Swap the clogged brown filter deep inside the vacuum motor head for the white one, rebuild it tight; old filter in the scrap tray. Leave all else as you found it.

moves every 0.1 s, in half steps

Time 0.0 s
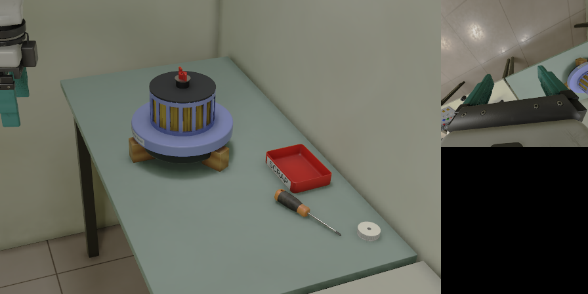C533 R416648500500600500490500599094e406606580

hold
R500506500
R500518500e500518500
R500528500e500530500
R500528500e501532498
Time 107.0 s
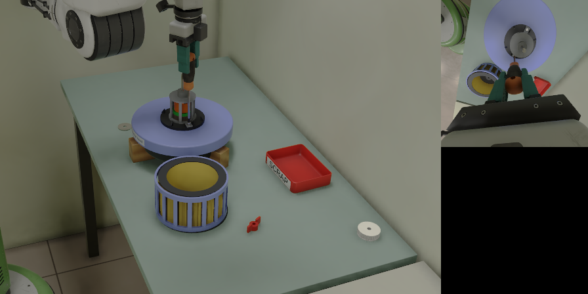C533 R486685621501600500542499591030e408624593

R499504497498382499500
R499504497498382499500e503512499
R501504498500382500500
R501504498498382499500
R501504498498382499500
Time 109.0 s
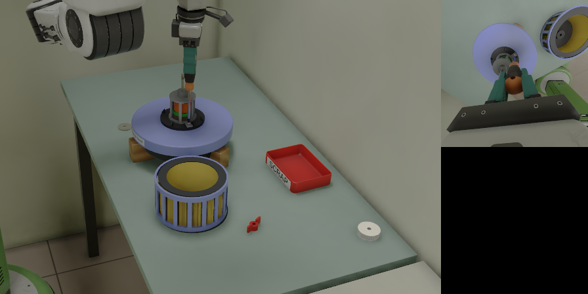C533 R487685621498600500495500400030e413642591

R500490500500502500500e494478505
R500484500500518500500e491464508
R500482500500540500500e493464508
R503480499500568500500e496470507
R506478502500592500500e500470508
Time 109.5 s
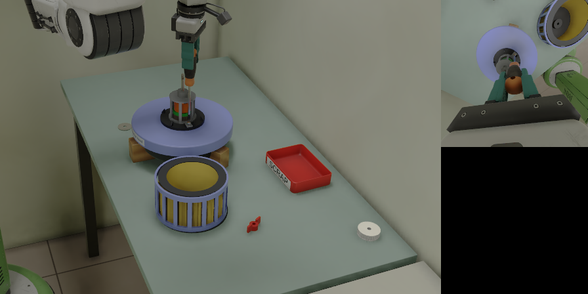C533 R488681621499600501466500406030e412634592

R513482504500604500500e507468513
R520490508500608500500e514472515
R526494517500610500500e522474517
R529498528500612500500e526480517
R527500542500612500500e530480518
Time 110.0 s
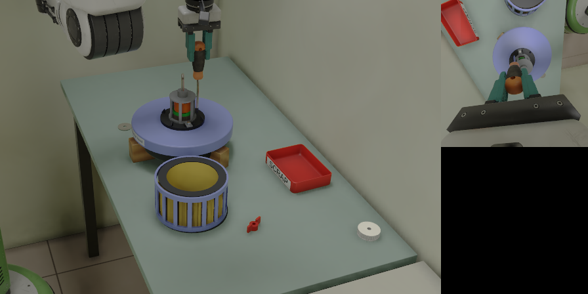C533 R493678625500600502403500478030e416627596

R522500551500610500500e532480518
R507498557500606500500e523480513
R494498561503602499500e514484509
R478500556503602499500e503488503
R466500548500602500500e492490498
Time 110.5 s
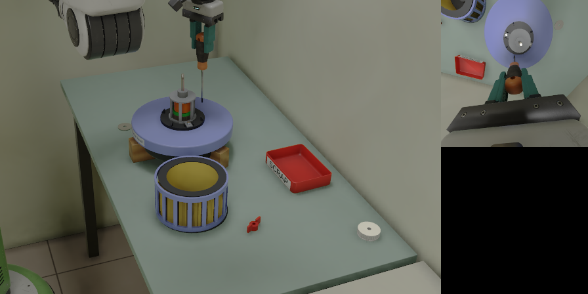C533 R494679639501600501427500568030e421623599

R455498538500604500500e483488495
R448500526502608501500e472492489
R448500513502610501500e467494485
R453498502500610500500e471496487
R464502495500612500500e473494487
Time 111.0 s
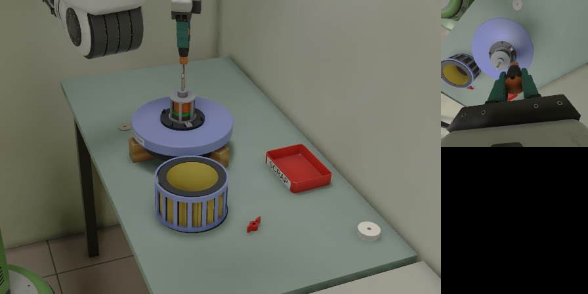C533 R481678645502600500517500598030e414621596

R475504492500612500500e478496489
R483510495500610500500e489500495
R493518496500606500500e495506496
R499518497500590500500e502504501
R500514500500566500500e502502501
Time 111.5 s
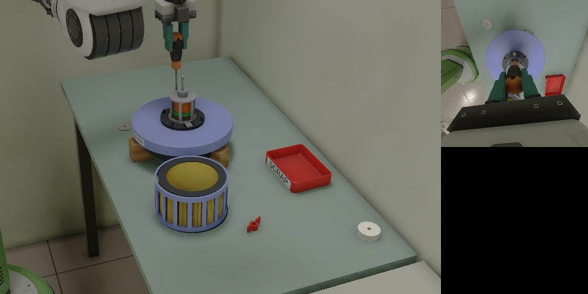C533 R477682644501600499591500542030e411621595

R500510500500538500500
R500504500500516500500
hold
hold
hold
R500504500
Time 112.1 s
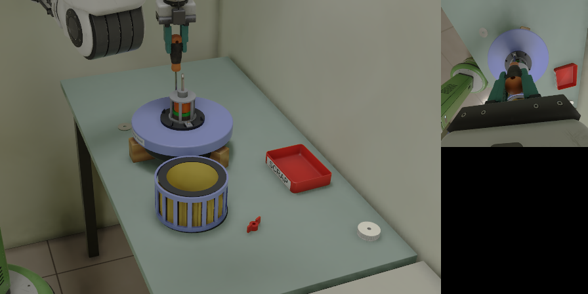C533 R477683644500600498597500525030e412621595

R498506499
R498510499
R500510500
R500510500
R500508500500492500500
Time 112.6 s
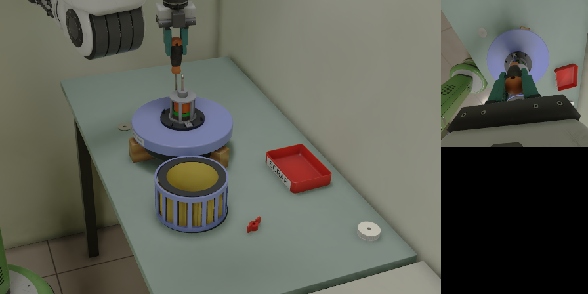C533 R477685644501600499597499525030e412623595

R499506497499452502500
R499506497499410502500e497506497
R499506497500390500500
R499506497500384500500
R499506497499382502500e497508497
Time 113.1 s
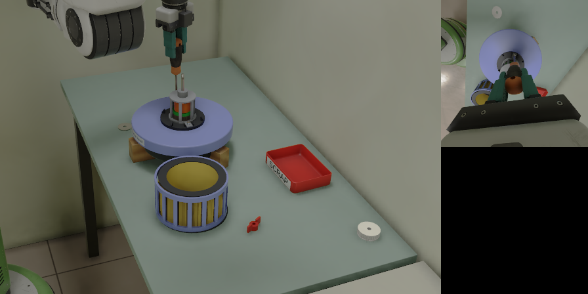C533 R477685644501600500553499585030e411625594

R499506497498382499500
R499506497500384500500
R501506496500384500500e501512498
R501506498498384499500
R503506499498382499500
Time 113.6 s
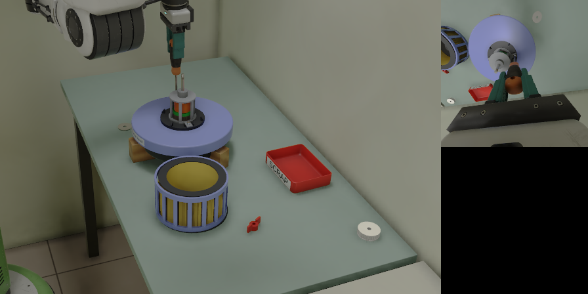C533 R477685643501600501451500587030e410627593

R503506499498382499500e503512499
R503506499500384500500
R503506499500384500500
R503506499500384500500e506516500
R502506501501382498500
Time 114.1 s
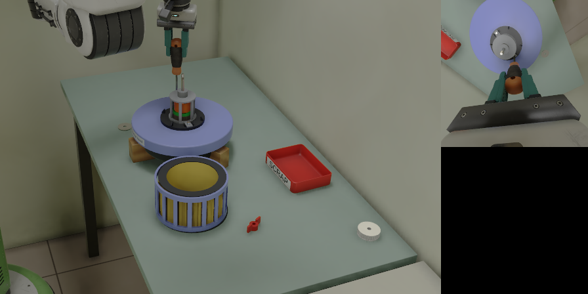C533 R478685643499600502400499499030e412630594

R501506503501382498500
R501506503501384498500e505520497
R501506503501384498500
R501506503501384498500e507520498
R499506502500388500500
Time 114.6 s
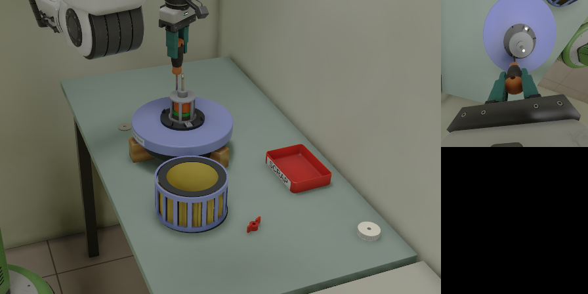C533 R478685644498600500453499412030e414634593

R499506502500414500500
R499506502502444501500e501508498
R500506500502458501500
R497506501503460499500
R497506501502460501500
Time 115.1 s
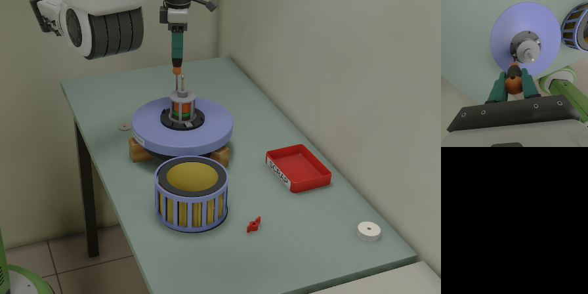C533 R478685644498600500508500400030e415637593

R499506502500464500500
R499506502500476500500
hold
hold
R500498500502500501500
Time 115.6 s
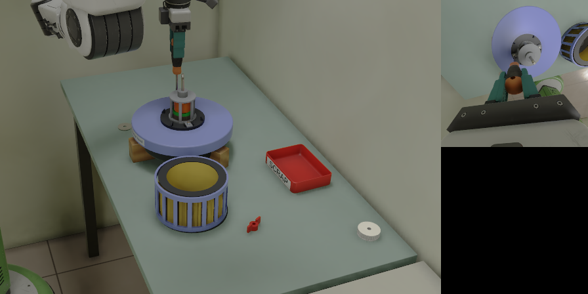C533 R478685644499600499525499403030e415638593

R501492498502508501500
R499490497502548501500e493482502
R499494497500590500500e491474503
R501500498500610500500
R501500498500614500500
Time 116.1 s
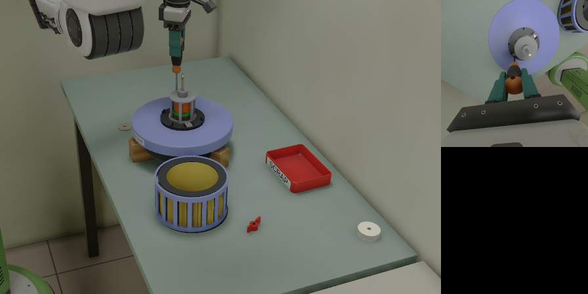C533 R478684644498600501471500404030e414635593

R501498498500616500500e493480502
R498498499500616500500
R498498499500614500500
R499500497500614500500e492484500
R498500499500616500500
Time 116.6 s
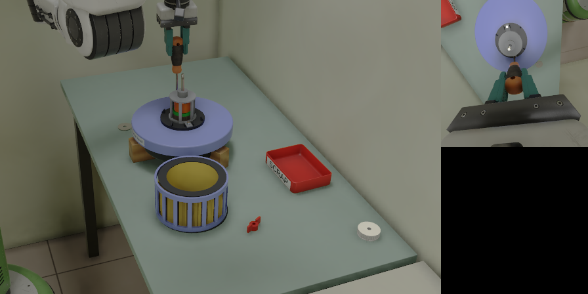C533 R478684643500600502402500480030e412631593

R496500501500616500500
R498500499500616500500e496486501
R498498499500614500500
R497498501500614500500e501484504
R499500502500616500500
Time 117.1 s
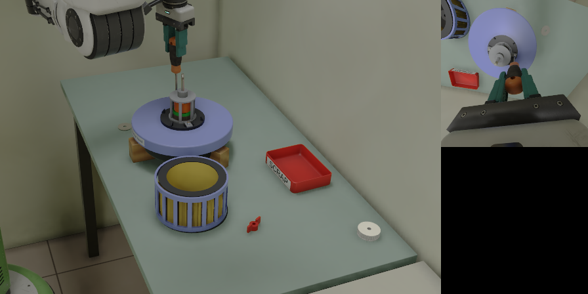C533 R477684643502600501435500576030e410627593

R499500502502616501500
R500500500500616500500e499486502
R499500502500616500500
R499498502500616500500
R500500500500614500500e503492503
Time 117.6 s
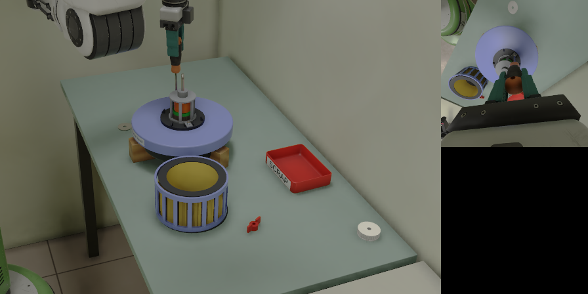C533 R477684644502600499536500593030e411625594

R501498503502614501500
R501498503502616501500e501488503
R499500502500608500500
R500506500500568500500
R501512498500518500500
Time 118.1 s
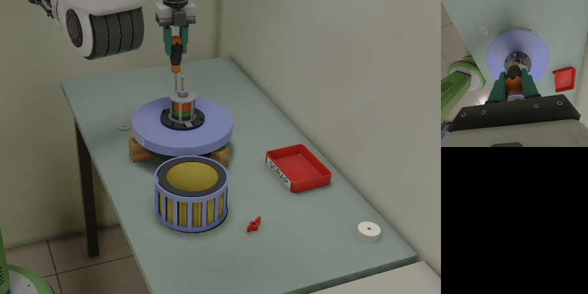C533 R477685644500600499596500527030e412623595

R501510498500458500500e502504501
R498504499500410500500e497506497
R498504499500388500500
R499504497500382500500e497510497
R498504499498382499500
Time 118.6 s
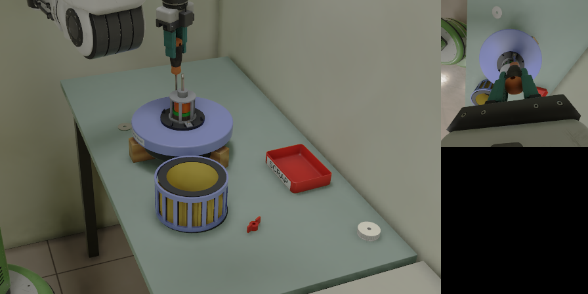C533 R477685644501600500553500585030e411625594

R499504497500382500500e497510497
R499506497500382500500
R501506498500382500500e501512498
R501506498498382499500
R501506498500382500500
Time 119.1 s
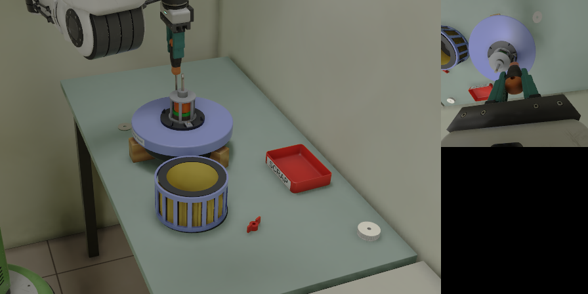C533 R477685644501600501451500587030e410627593

R501506498500384500500e503514499
R503506499500384500500
R502506501500382500500e504514499
R502506501500382500500
R500506500501382498500e503518497
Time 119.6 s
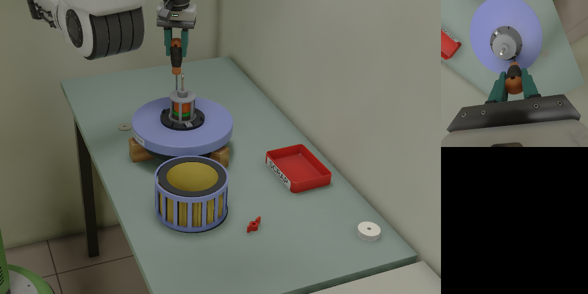C533 R478685643499600502400499499030e412631593

R500506500501382498500
R501506503500382500500e507518498
R501506503500382500500
R501506503500382500500e507520498
R499506502500382500500
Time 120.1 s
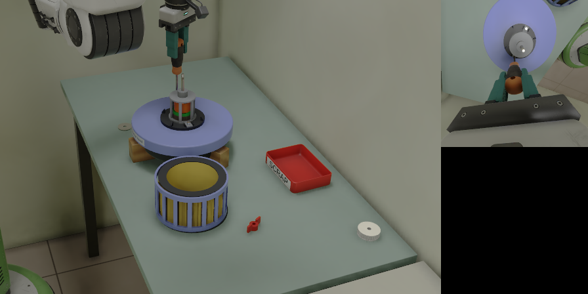C533 R478685644498600501454500411030e414635593

R499506502500382500500e508522496
R500506500502390501500
R498506499500430500500
hold
R498506499500494500500
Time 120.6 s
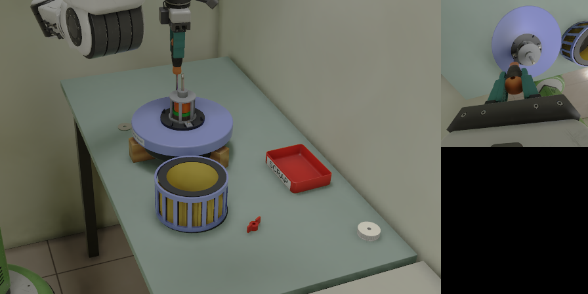C533 R478685644499600500524500403030e415639593

R500506500
hold
hold
R500498500
R500492500500508500500
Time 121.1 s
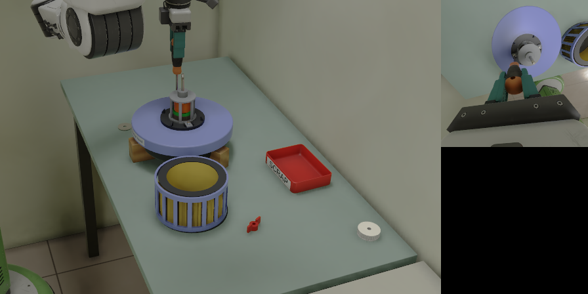C533 R478685644498600500524500403030e416639593

R498490499500546500500e492480504
R498494499500590500500e491476503
R501498498500610500500
R501500498500614500500e491480501
R499500497500616500500
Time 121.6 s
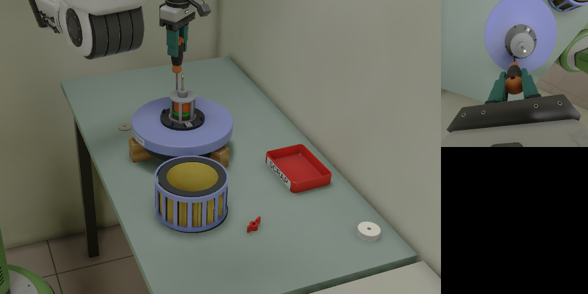C533 R478684644498600501442500419030e414634593

R498498499500616500500
R500498500500614500500e490482499
R498500499500614500500
R496500499500616500500
R498500499500616500500e494484500
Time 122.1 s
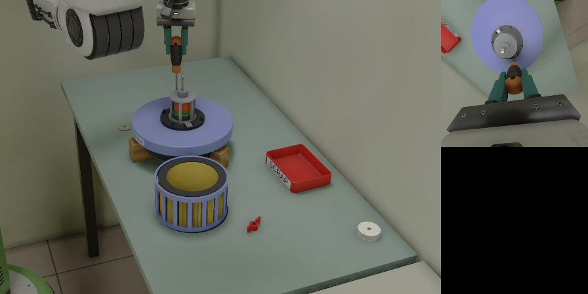C533 R478684643500600502401500512030e411631593

R498500499500616500500
R498498499500614500500
R497498501500614500500e496486501
R499500502500616500500
R499500502500616500500e497486501
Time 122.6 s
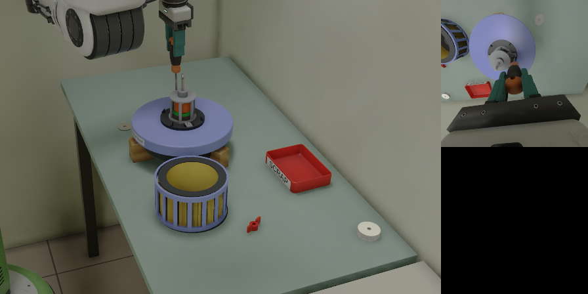C533 R477684644502600500463500593030e410627593

R500500500500616500500
R499498502500616500500
R501500503500616500500e503490503
R499500502502614501500
R500498500501614498500e499486502
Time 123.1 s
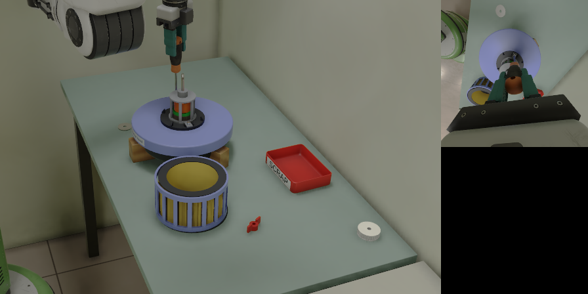C533 R477684644501600499563500577030e411624594

R502498501500616500500
R501500503500608500500
R502508501500568500500
R500512500500518500500
R498508499500458500500e500502500
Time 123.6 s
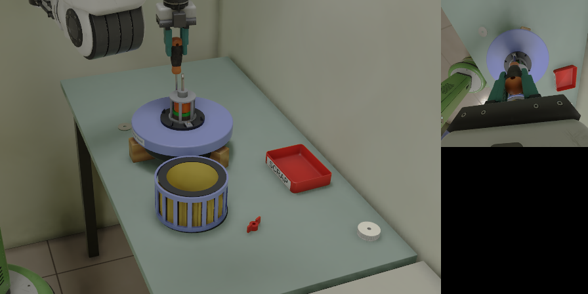C533 R477685644501600498595500531030e412624595

R498504499500410500500e495504496
R499504497500388500500
R499504497500382500500e497512497
R499504497500382500500
R499504497500382500500e499512497
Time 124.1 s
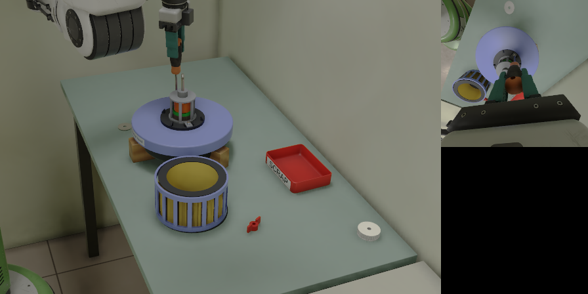C533 R477685644502600500523500597030e411625594

R501504498500382500500
R501504498500382500500e501512498
R501506498500382500500
R501506498500382500500e501512498
R501506498501382498500
